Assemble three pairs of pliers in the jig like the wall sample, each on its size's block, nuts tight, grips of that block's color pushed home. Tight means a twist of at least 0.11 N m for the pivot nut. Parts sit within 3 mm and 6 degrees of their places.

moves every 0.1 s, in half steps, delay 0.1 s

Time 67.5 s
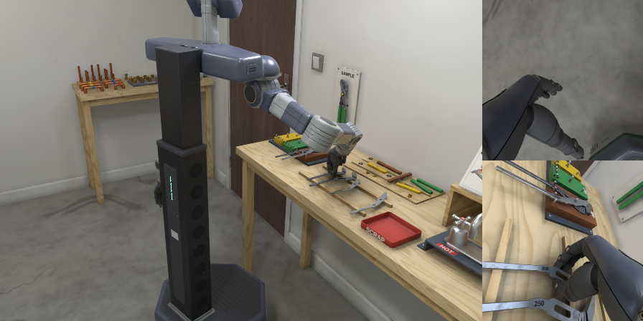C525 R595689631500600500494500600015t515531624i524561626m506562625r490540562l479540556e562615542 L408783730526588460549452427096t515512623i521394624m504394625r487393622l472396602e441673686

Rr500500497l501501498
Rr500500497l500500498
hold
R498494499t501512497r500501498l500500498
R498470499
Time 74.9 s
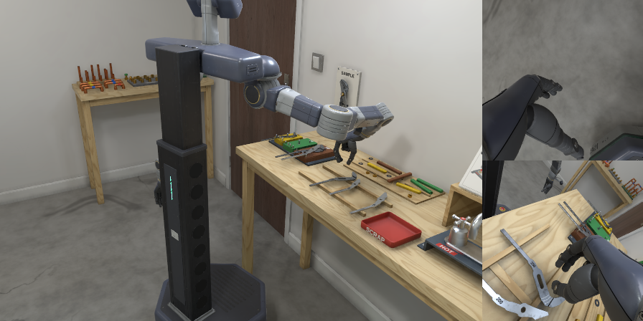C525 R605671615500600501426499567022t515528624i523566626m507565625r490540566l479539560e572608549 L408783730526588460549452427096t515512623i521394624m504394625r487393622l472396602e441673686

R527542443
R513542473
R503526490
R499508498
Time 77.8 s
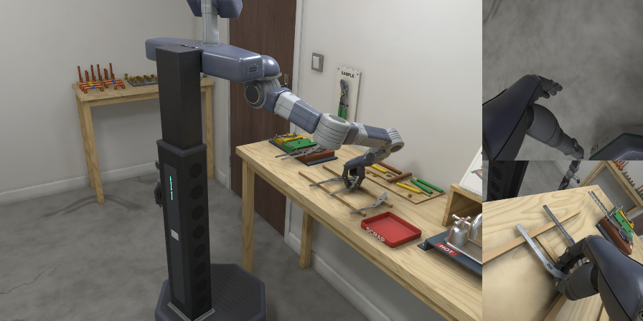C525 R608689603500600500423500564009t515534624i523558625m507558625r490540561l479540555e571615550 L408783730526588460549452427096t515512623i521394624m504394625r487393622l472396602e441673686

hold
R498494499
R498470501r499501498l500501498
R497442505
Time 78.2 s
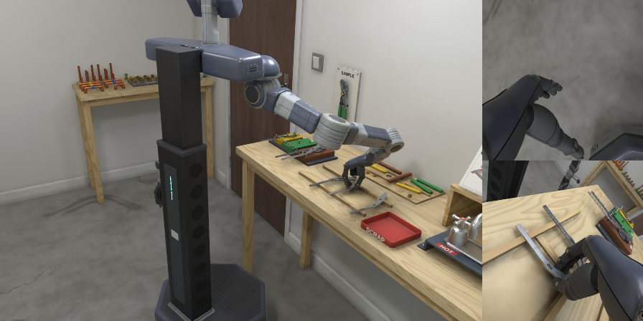C525 R608687603500600500423500564009t515534624i523558626m507558625r490540558l479540553e571614549 L408783730526588460549452427096t515512623i521394624m504394625r487393622l472396602e441673686

R485426525e502464492
R472424551r500501499l500501499e507462498
R462442573e513476507
R456464588e520488518
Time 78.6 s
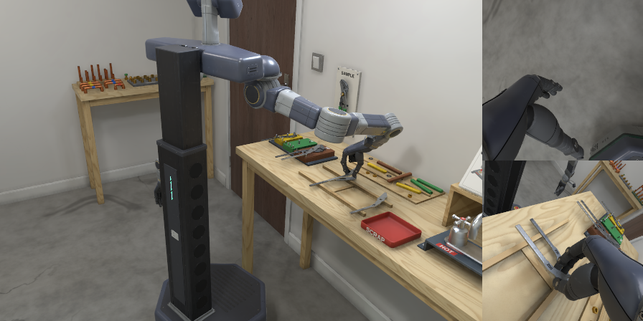C525 R605673611500600500423500564009t515534624i523558626m507558625r490541557l478541551e572607549 L408783730526588460549452427096t515512623i521394624m504394625r487393622l472396602e441673686

R453482593r500502499
R452490595
R452496595e534504542
R450498594502498501500e537504549
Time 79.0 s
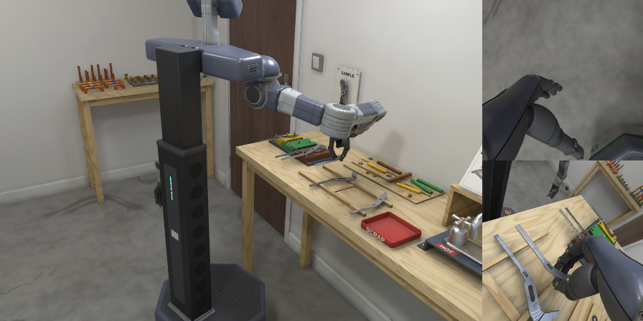C525 R595670632500600500423500564009t515534624i523558626m507558625r490543556l478541551e579608556 L408783730526588460549452427096t515512623i521394624m504394625r487393622l472396602e441673686

R450498594e536508553
R452498595e536508559
R452498595e536502565
R452498595502500501500e534506573
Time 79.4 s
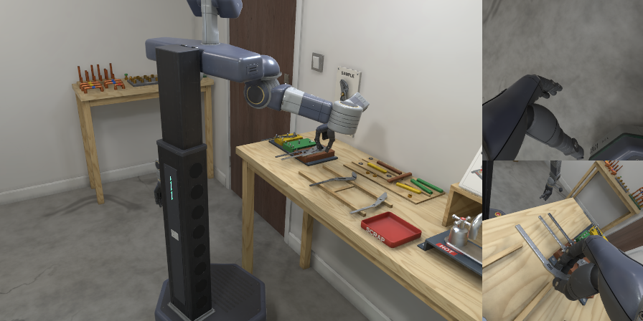C525 R585670653500600500422500563009t515534624i523558626m507558625r490543556l478541551e587609569 L408783730526588460549452427096t515512623i521394624m504394625r487393622l472396602e441673686

R452498595e531508579
R452498595e528504584
R452498595502500501500e523502585
R453498593e518502589
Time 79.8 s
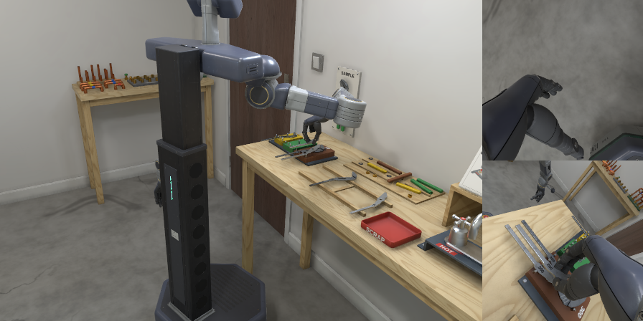C525 R575670674499600500422499563009t515534624i523558626m507558625r490543556l478541551e593610587 L408783730526588460549452427096t515512623i521394624m504394625r487393622l472396602e441673686

R453498593e512500596
R453498593502500501500e505500599
R452498595e498504595
R453498593e491502597
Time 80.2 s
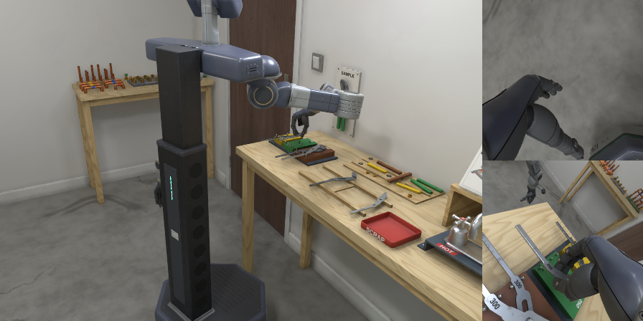C525 R565670695499600500422499562009t515534624i523558626m507558625r490543556l478541551e595610608 L408783730526588460549452427096t515512623i521394624m504394625r487393622l472396602e441673686

R453504591502500501500e484506593
R458514582e478512585
R470526558e479516563
R483530533e485518535
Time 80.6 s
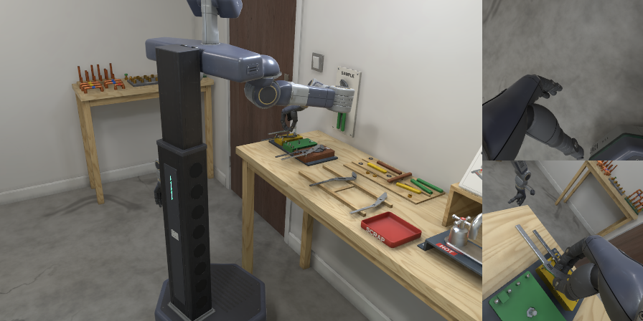C525 R556672715498600501422498562009t515534624i523558626m507558625r490543556l478541551e591612626 L408783730526588460549452428096t515512623i521394624m504394625r487393622l472396602e441673686

R493520511e492514514
R500506500e498506501
hold
hold
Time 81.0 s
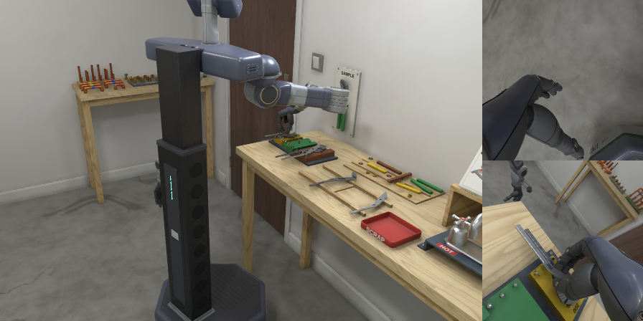C525 R555676718498600501422498562009t515534624i523558626m507558625r490543556l478541551e590613628 L408783730526588460549452427096t515512623i521394624m504394625r487393622l472396602e441673686

hold
hold
R500504494501498502500
R500510492501498504500
R500514494
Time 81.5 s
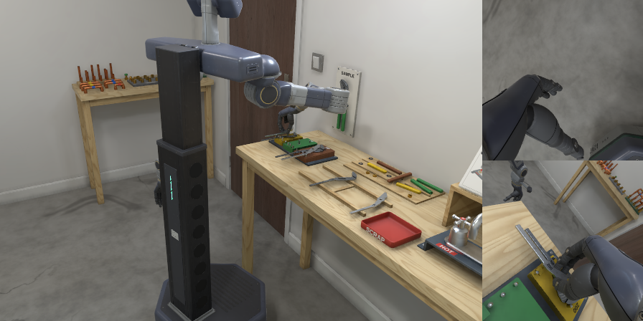C525 R555677717497600501421497562009t515534624i523558626m507558625r490543556l478541551e590615627 L408783730526588460549452427096t515512623i521394624m504394625r487393622l472396602e441673686

R501516498
R501516498
R499514498t501512496i499493497m499494497
R499508498t500504499i500498499m500498499
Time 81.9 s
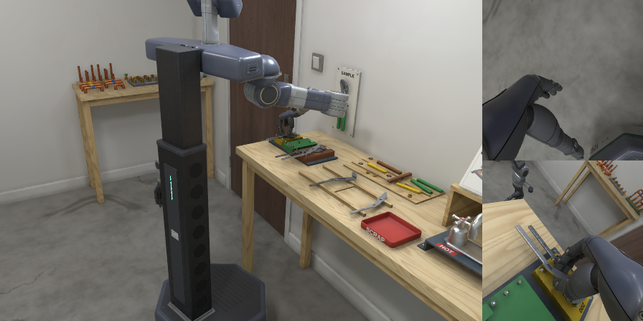C525 R555681717496600501421496562010t515534624i523558625m507558625r490543556l478541551e589617627 L408783730526588460549452427096t515512623i521394624m504394625r487393622l472396602e441673686

Rt500499500i500501500m500501500
Rt500498500i500503500m500503500
Rt500497500i500504500m500504500
hold
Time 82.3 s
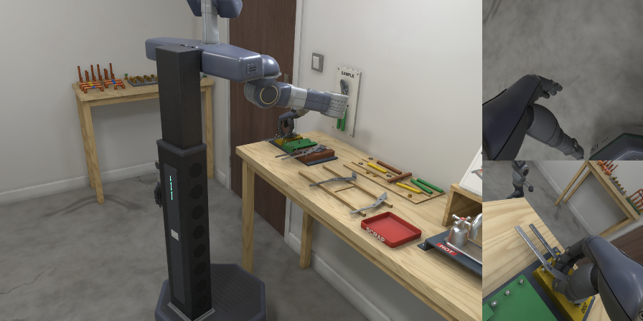C525 R555681717497600502421496562014t515531624i524559625m507560625r490543556l478541551e589618627 L408783730526588460549452427096t515512623i521394624m504394625r487393622l472396602e441673686

Rt500499500m500503501
hold
Rt500501500
Rm501502501
Rm501503501
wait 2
R499468496t500494500i500507500m500510501r500499504l500500502e507478498
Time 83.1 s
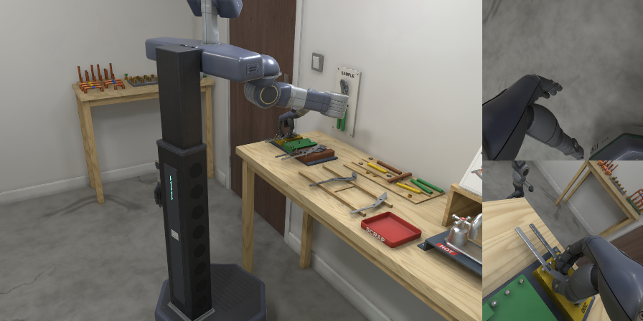C525 R555681717497600502421496562017t515531624i524562625m507563625r490543556l478541551e589618627 L408783730526588460549452427096t515512623i521394624m504394625r487393622l472396602e441673686

R503442488m499510500l500499503e513464491
R521442458500504500500m499505500r500498507l501498506e522464456
R538460425500510500500m499499499l500499503e526478416
R548478405500516500500r500500504e524486395
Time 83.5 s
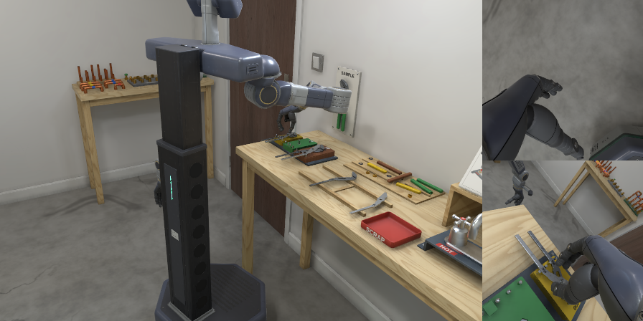C525 R558671711497600502423497563030t514525624i524569625m507571626r490541561l479540555e593611618 L408783730526588460549452428096t515512623i521394624m504394625r487393622l472396602e441673686

R550492397500520500500r500500502l500500502e515488388
R550500397498524499500m500499500r500500502e504490381
R547500399498528499500e493490384
R547500401498528499500r500500502l500500502e483490384
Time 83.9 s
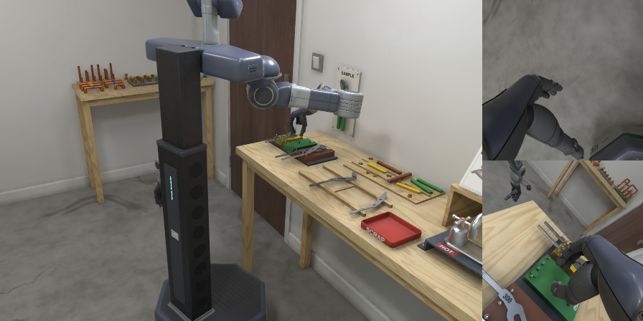C525 R568670689498600502434497575029t514525624i524569625m506569625r490541565l478540557e594608591 L408783730526588460549452427096t515512623i521394624m504394625r487393622l472396602e441673686

R549500401498530499500r500499501e474488388
R549500401498532499500e464486387
R549500399499532498500e454488393
R549498399498530499500l501499501e446488399
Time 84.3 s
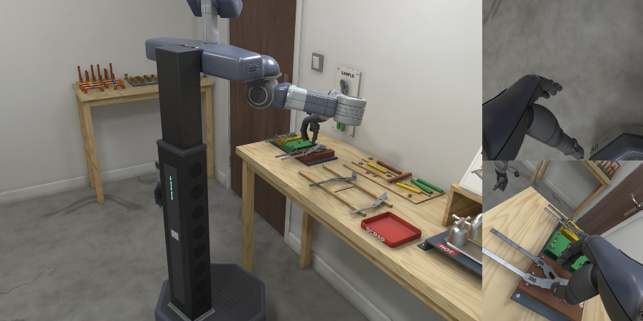C525 R579670668499600502454498589029t514525624i524569625m506569625r490540566l478540559e586606567 L408783730526588460549452427096t515512623i521394624m504394625r487393622l472396602e441673686

R549498401498530499500e441490410
R549500401498530499500e437492419
R549500401498528499500e434498429
R549500401498526499500e434496437
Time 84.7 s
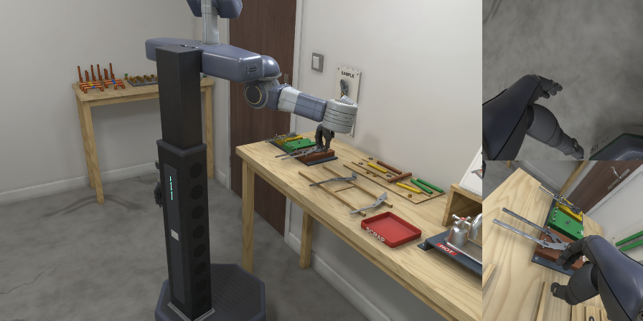C525 R590670646499600501475499597029t514525624i524569625m506569625r490540566l479539560e572604548 L408783730526588460549452427096t515512623i521394624m504394625r487393622l472396602e441673686

R548506403498524499500e437500448
R546520405498520499500e444508460
R541532416498516499500
R527542443
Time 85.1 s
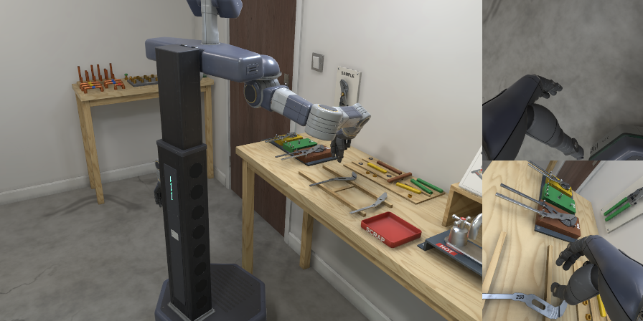C525 R601674623500600501493499600029t514525624i524569625m506569625r490540566l479539560e559607539 L408783730526588460549452427096t515512623i521394624m504394625r487393622l472396602e441673686

R514544471
R505528489
hold
hold
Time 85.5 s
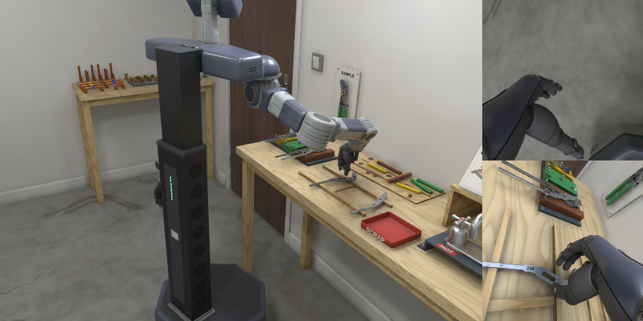C525 R603680619500600500494500600029t514525624i524569625m506569625r490540566l479539560e558611539 L408783730526588460549452427096t515512623i521394624m504394625r487393622l472396602e441673686

hold
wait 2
R496502499
R489516501500502500500
R483534502e494512498
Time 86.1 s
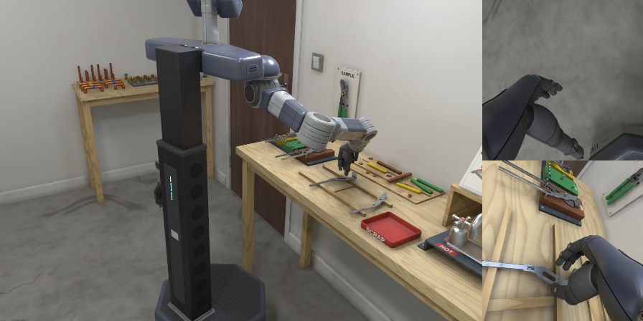C525 R603682619500600500494500600029t514525624i524569625m506569625r490540566l479539560e557611538 L408783730526588460549452427096t515512623i521394624m504394625r487393622l472396602e441673686

R487540501e496518501
R496534501501500498500e499518504
R498520499
hold
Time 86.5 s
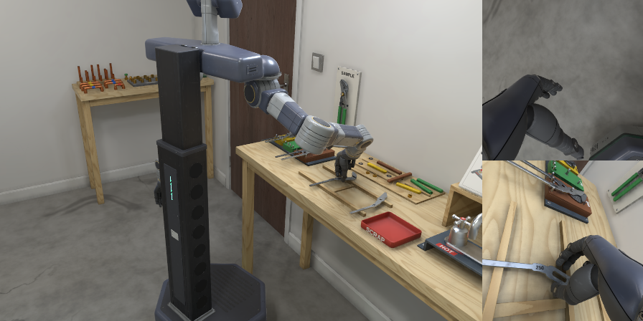C525 R601689619500600500495500600029t514525624i524569625m506568625r490540566l479539560e557615539 L408783730526588460549452427096t515512623i521394624m504394625r487393622l472396602e441673686

hold
Rt501504500i500496500m500497500
Rt501505500i500495500m500496500
Rt500505500i500495500m500496500
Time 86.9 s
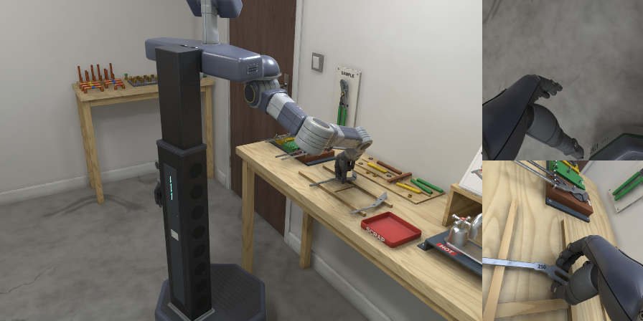C525 R601689619500600500495500600026t515526624i524567625m506567625r490540566l479539560e557615539 L408783730526588460549452427096t515512623i521394624m504394625r487393622l472396602e441673686

Rt500505500i500495500m500496500
Rt500499500i500495500m500495500
Rt500503499i500498499m500499499
Rt501510497i499496498m500497498r500501498l500501498
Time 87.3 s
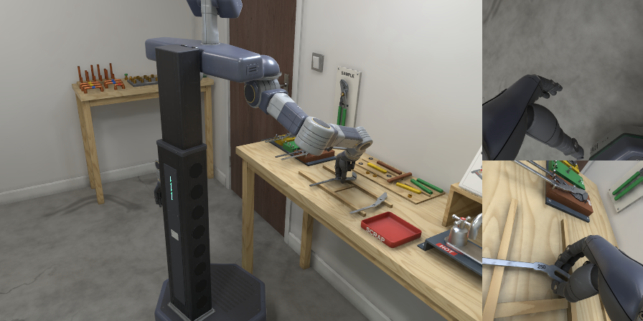C525 R601689619500600500495500600020t515527625i524562626m507563625r490540566l479539560e557615539 L408783730526588460549452427096t515512623i521394624m504394625r487393622l472396602e441673686

R498500499t502518495i499495498m499496498r500500497l500500497
Rt502518495i499493498m499494498l501500497
Ri499492498m499493498r500500497l501500497
Rm500492497r500500497
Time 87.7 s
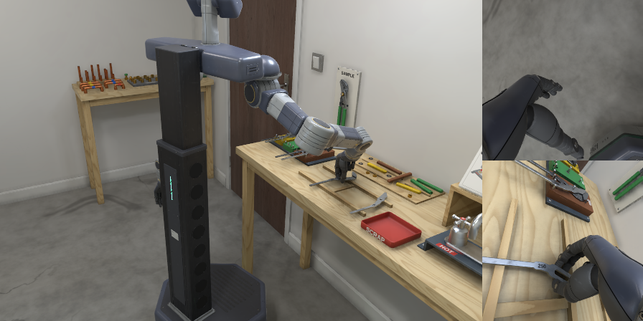C525 R601689619500600500495500600018t515531624i524563625m506564625r490540563l479539557e557615539 L408783730526588460549452427096t515512623i521394624m504394625r487393622l472396602e441673686

Rr500500497l500500498
Rt501516495r500500497l500500498
hold
Rr500501497l500501498
R498494499
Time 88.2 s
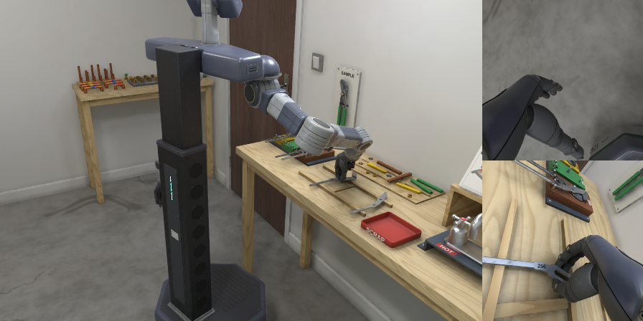C525 R601689619500600500495500600018t515530624i524563625m506563625r491540559l479540553e557615539 L408783730526588460549452427096t515512623i521394624m504394625r487393622l472396602e441673686

R498470499
R497444505r499501499l500501498
R487426526e509456496
R475424549e523452506
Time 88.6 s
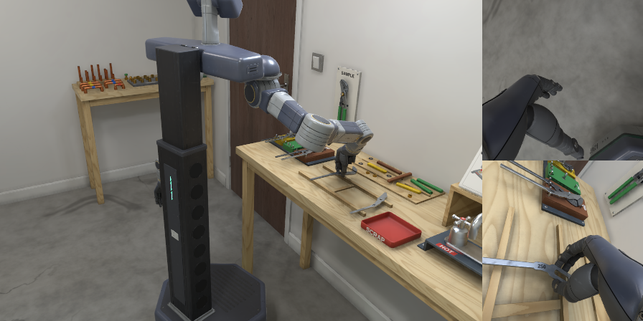C525 R600679621500600500495500600018t515530624i524563625m506563625r490541557l478541551e557609538 L408783730526588460549452427096t515512623i521394624m504394625r487393622l472396602e441673686

R465442571r500501499l500501499e535458515
R461464587e550466530
R457480592e559474542
R455490594e564478554
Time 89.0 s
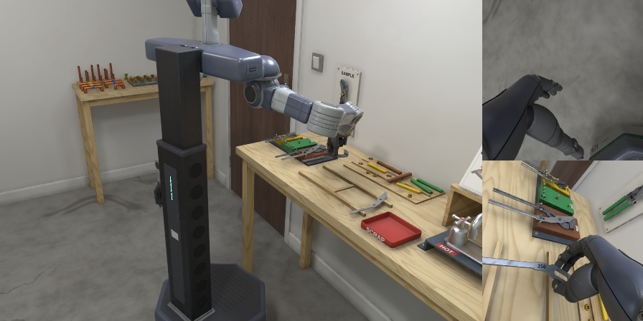C525 R592670639500600500494500600018t515530624i524563625m506563625r490542556l478542551e568601544 L408783730526588460549452427096t515512623i521394624m504394625r487393622l472396602e441673686

R454496595e568480565
R454498595e568482572
R454498595502500501500e564486579
R455496594e559488590
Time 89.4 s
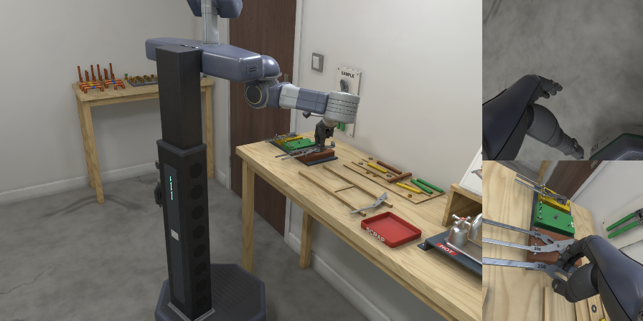C525 R583670660500600500494500600018t515530624i524563625m506563625r490542556l478542551e583597560 L408783730526588460549452427096t515512623i521394624m504394625r487393622l472396602e441673686

R455498594e554490595
R455498594e546498601
R457498594e537508601
R457498594502500499500e529512603
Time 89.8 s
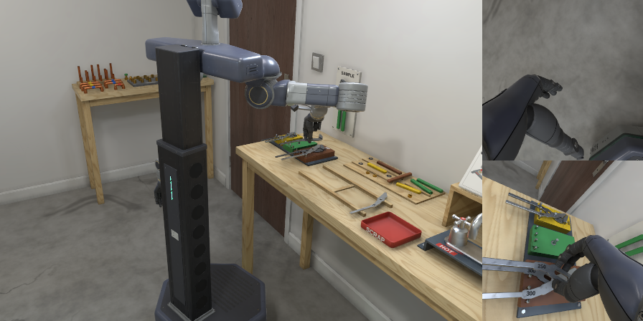C525 R574670681500600500494500600018t515530624i524563625m506563625r490542556l478542551e593597582 L408783730526588460549452427096t515512623i521394624m504394625r487393622l472396602e441673686

R458506590e517518600
R460514582502502501500e510524594
R471526556e503530567
R484532531502500501500e499532537
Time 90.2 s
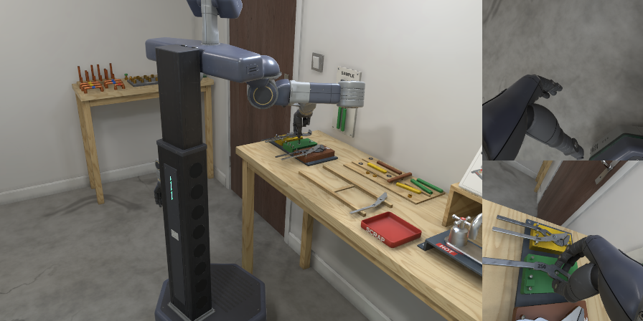C525 R566674699500600500495500600018t515530624i524563625m506563625r490542556l478542551e596602602 L408783730526588460549452427096t515512623i521394624m504394625r487393622l472396602e441673686

R493522511e498520514
Re499504504 Le500500500
hold
hold
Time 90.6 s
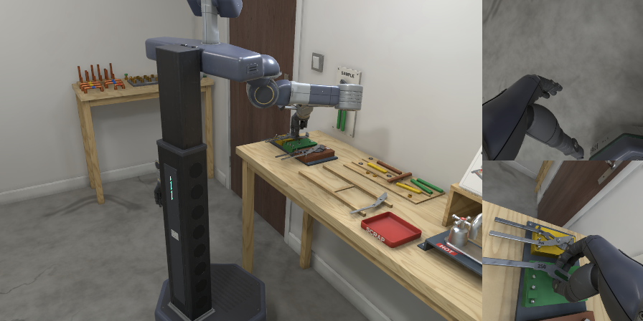C525 R565677701500600501494499600018t515530624i524563625m506563625r490542556l478542551e596604604 L408783730526588460549452427096t515512623i521394624m504394625r487393622l472396602e441673686

hold
hold
R501506496501500498500
R501514496503502497500
R501518496
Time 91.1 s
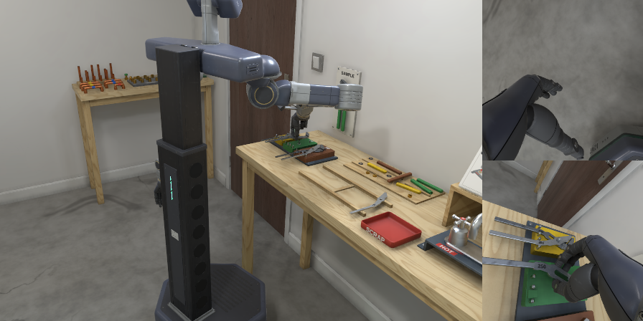C525 R565678700501600501494499600018t515530624i524563625m506563625r490542556l478542551e596605604 L408783730526588460549452427096t515512623i521394624m504394625r487393622l472396602e441673686

R499516498
R499516498
R499516498t501512497i499493498m500494498r500501500
R499510498t500504499i500498499m500498499
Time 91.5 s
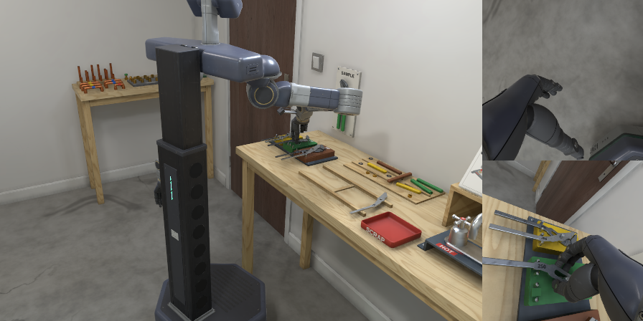C525 R566682700501600502495498600018t515530624i524563625m506563625r490542556l478542551e595609603 L408783730526588460549452427096t515512623i521394624m504394625r487393622l472396602e441673686

Rt500499500i500501500m500501500r500499500
Rt500498500i500502500m500502500r500499500
Rt500496500i500503500m500503500
hold
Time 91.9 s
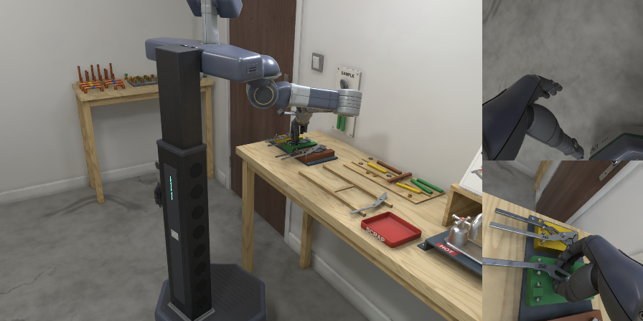C525 R565682700501600502495498600021t515530624i524565625m507566625r490542556l478542550e595609604 L408783730526588460549452427096t515512623i521394624m504394625r487393622l472396602e441673686

Ri500502500
Rt500496501
Rt501496501
Rt501495501
hold
Rt501495501
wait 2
R499474496t500501500i499498500m500498500r500499510l501497509
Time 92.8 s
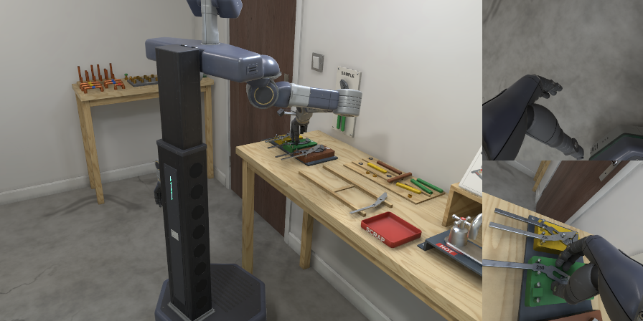C525 R565682700501600503495497600026t515526624i524567625m507568625r490542556l478542550e595609604 L408783730526588460549452427096t515512623i521394624m504394625r487393622l472396602e441673686

R503446488t500508499i499496499m499496499r500499508l501497508e504456491
R516440463500498500500t501516496i499493498m499493497r500500504l501499504
R532452432500494500500t499500500i500501500m500501500r500500502l500500503
R542472410500490500500m500503501r500500502l500500502
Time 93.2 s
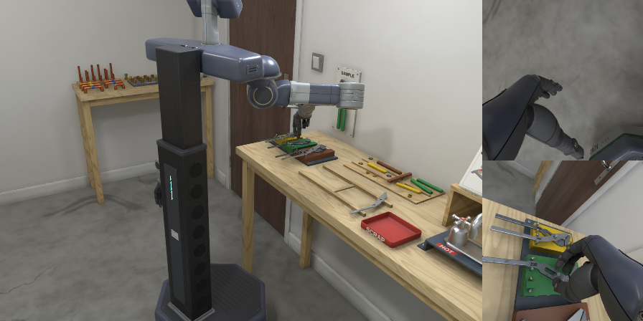C525 R569672693502600502493498600011t516536622i523562624m506563624r490541563l479539557e595599594 L408783730526588460549452427096t515512623i521394624m504394625r487393622l472396602e441673685

R544490402500486500500t499491502l500500502
R546500403498484501500l500500501
R546500403498482501500e464512400
R546500405500480500500e455524403
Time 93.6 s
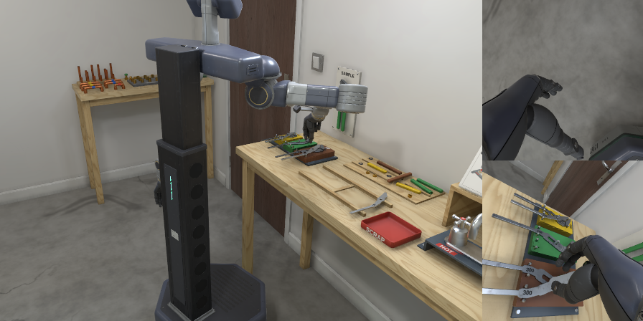C525 R579670672501600502482498598024t515527624i523566625m506567625r490541566l479539560e589598571 L408783730526588460549452427096t515512623i521394624m504394625r487393622l472396602e441673686

R546500405500478500500e451532413
R544500402498476499500e451530427
R544498402498476499500e454524440
R546500405498476499500e459518452
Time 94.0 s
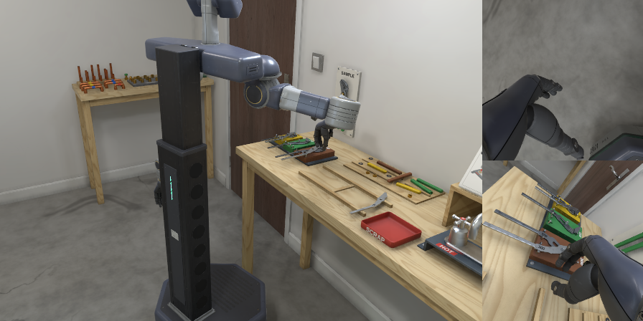C525 R589670650500600502467498594024t515527624i523566625m506567625r490541566l479539560e578604554 L408783730526588460549452427096t515512623i521394624m504394625r487393622l472396602e441673686

R548500405498476499500e466512464
R546500403498476499500e470508471
R546498403498474499500e478504480
R546500405498474499500e485498486
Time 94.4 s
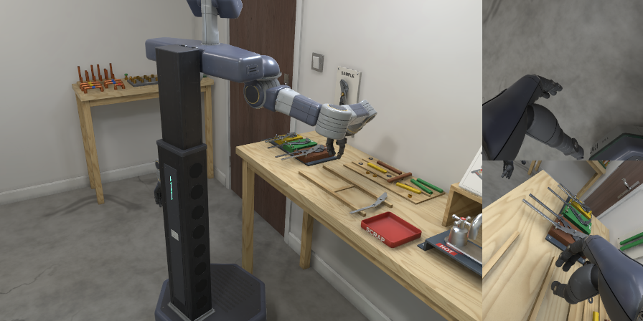C525 R599670629500600502450498587024t515527624i523566625m506567625r490541566l479539560e570607547 L408783730526588460549452427096t515512623i521394624m504394625r487393622l472396602e441673686

R546500405496476499500e492494492
R546500403496478499500e499492498
R546500403498478499500e500496500
R546500405498478499500e507496506
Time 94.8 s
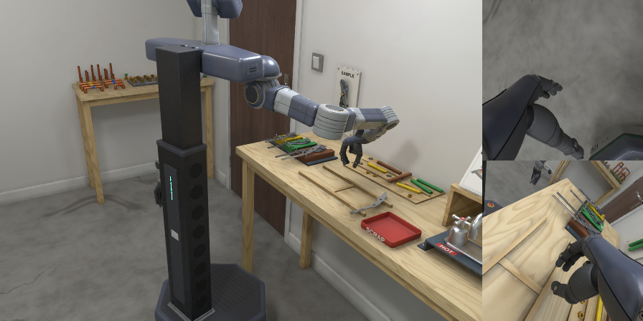C525 R609670608500600501436499577024t515527624i523566625m506567625r490541566l479539560e569606546 L408783730526588460549452427096t515512623i521394624m504394625r487393622l472396602e441673686

R546500405498480499500e512490509
R546502405498482499500e513488512
R546506405496482499500
R542518410496484499500
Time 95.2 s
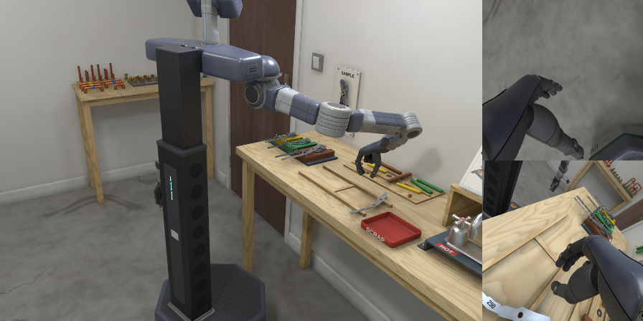C525 R619671587500600501426499567024t515527624i523566625m506567625r490541566l479539560e572605548 L408783730526588460549452427096t515512623i521394624m504394625r487393622l472396602e441673686

R537532421498488499500
R524544446
R512544472e513516520
R503528490
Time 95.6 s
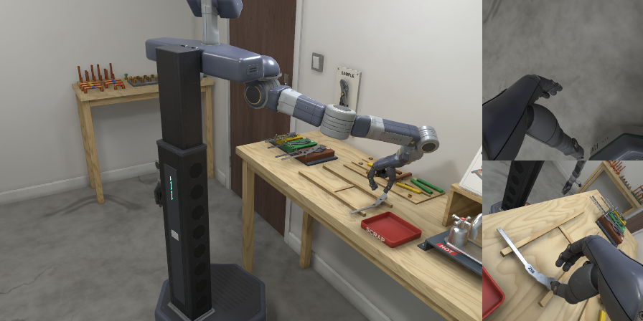C525 R625679575500600501423499563024t515527624i523566625m506567625r490541566l479539560e577609554 L408783730526588460549452427096t515512623i521394624m504394625r487393622l472396602e441673686

hold
hold
hold
hold
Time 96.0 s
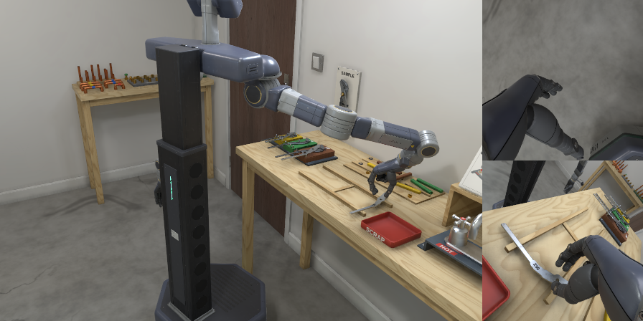C525 R625681574500600500423500563024t515527624i523566625m506567625r490541566l479539560e577609554 L408783730526588460549452427096t515512623i521394624m504394625r487393622l472396602e441673686

hold
R498498499
R496500499
R491516494
R488532491
R489538493
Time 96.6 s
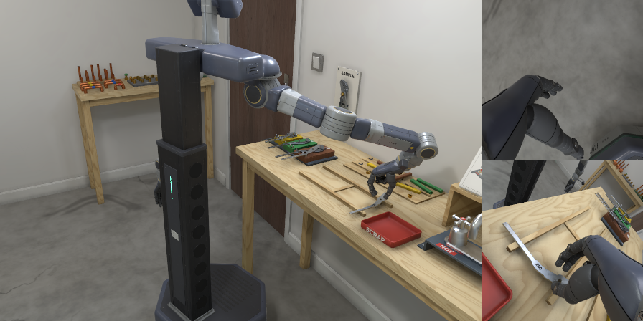C525 R624684573500600500423500563024t515527624i523566625m506567625r490541566l479539560e576611554 L408783730526588460549452427096t515512623i521394624m504394625r487393622l472396602e441673686

R495534497
R498518499
hold
R498498499
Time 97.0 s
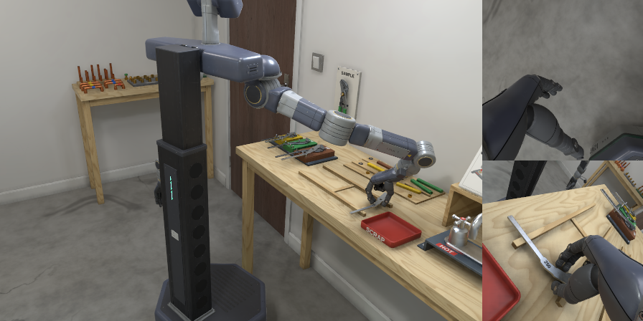C525 R624689573500600500423500563024t515527624i523566625m506567625r490541566l479539560e576614555 L408783730526588460549452427096t515512623i521394624m504394625r487393622l472396602e441673686

Rt500506500i500496500m500495500
hold
Ri500495500m500495500
Rt500504500i500495500m500495500
Rt500499500i500495500m501500500
